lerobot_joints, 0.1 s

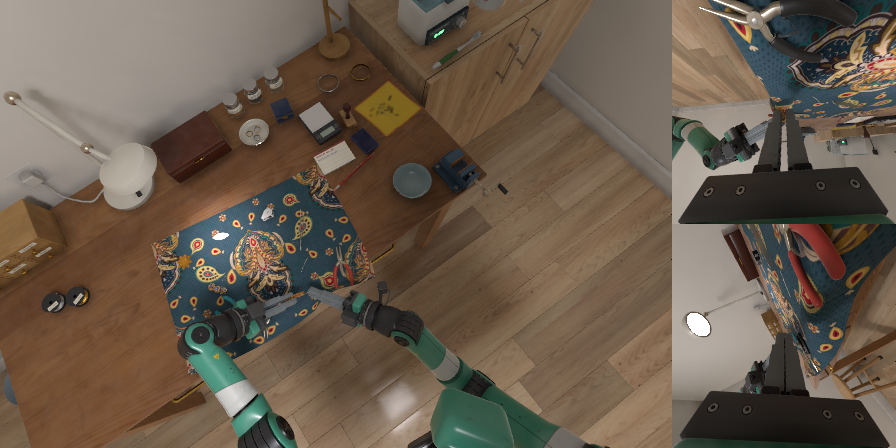R joints -20 24 100 -155 51 98, 528 76 800, 75 62 -22, -46 25 -85, 0. L joints 12 75 24 -132 102 92, 541 136 807, 6 -74 -67, 100 8 0, 6. Torso joints 95. Base. Camera 359 4 1697, 32 -7 -95, -47 -88 -10
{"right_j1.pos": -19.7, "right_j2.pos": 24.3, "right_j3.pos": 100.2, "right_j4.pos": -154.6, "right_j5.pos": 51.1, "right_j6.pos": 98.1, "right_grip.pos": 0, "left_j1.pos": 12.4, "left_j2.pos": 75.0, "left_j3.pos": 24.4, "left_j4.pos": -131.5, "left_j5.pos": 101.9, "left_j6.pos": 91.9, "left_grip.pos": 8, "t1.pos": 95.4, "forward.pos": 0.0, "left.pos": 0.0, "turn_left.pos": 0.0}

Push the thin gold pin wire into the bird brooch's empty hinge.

{"right_j1.pos": -18.7, "right_j2.pos": 25.6, "right_j3.pos": 101.5, "right_j4.pos": -153.5, "right_j5.pos": 57.1, "right_j6.pos": 100.0, "right_grip.pos": 0, "left_j1.pos": 12.5, "left_j2.pos": 71.7, "left_j3.pos": 31.7, "left_j4.pos": -130.6, "left_j5.pos": 103.6, "left_j6.pos": 93.2, "left_grip.pos": 4, "t1.pos": 95.4, "forward.pos": 0.0, "left.pos": -0.1, "turn_left.pos": 0.0}
